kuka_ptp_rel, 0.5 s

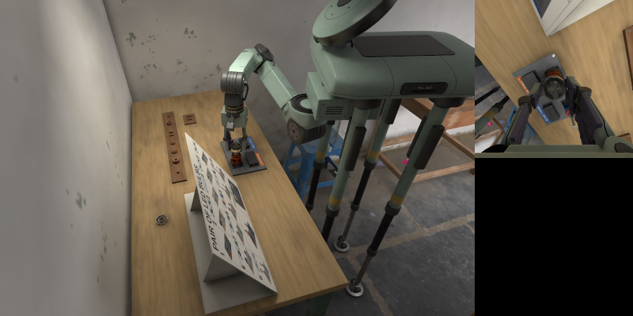R joints 65 111 -56 134 -51 97 -1, 489 57 989, 0 0 -100, 98 -18 0, 43. Torso joints 599. Base. Camera 456 909 1657, 3 -76 -65, -100 -1 -3

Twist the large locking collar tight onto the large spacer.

PTP_REL {A1 0.05, A2 -0.96, A3 -2.26, A4 2.02, A5 -2.13, A6 -1.71, A7 0.53}
GRIP(33.1)
